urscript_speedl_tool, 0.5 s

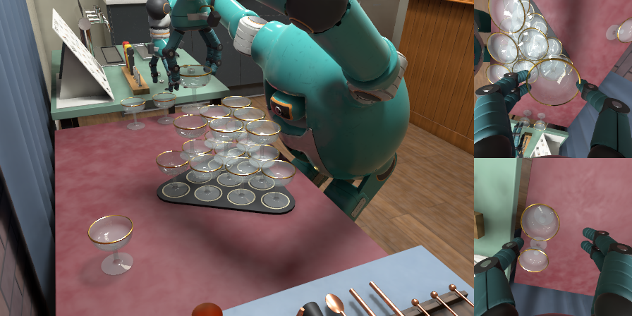R -238 417 1250, 0 100 -2, 68 -1 -73, 92, tips 0 -56 145, 12 54 147, -12 54 147. L -91 249 829, 0 100 0, -77 -1 -64, 72, tips 0 46 145, 12 -43 146, -12 -43 146. Base. Camera 1290, 1 49 87, 100 -1 0

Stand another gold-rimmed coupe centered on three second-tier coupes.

speedl(in_tool([0.023, -0.045, 0.057, 0.00, 0.00, 0.19]), a=5) # right
rq_move(67) # right
set_thumb([0.000, 0.000, 0.000]) # right
set_index([0.000, 0.000, 0.000]) # right
set_middle([0.000, 0.000, 0.000]) # right
speedl(in_tool([-0.006, -0.078, 0.011, 0.00, 0.00, 0.00]), a=5) # left
rq_move(140) # left
set_thumb([0.000, 0.000, 0.000]) # left
set_index([0.000, 0.000, 0.000]) # left
set_middle([0.000, 0.000, 0.000]) # left
set_base([0.000, 0.000, 0.000])
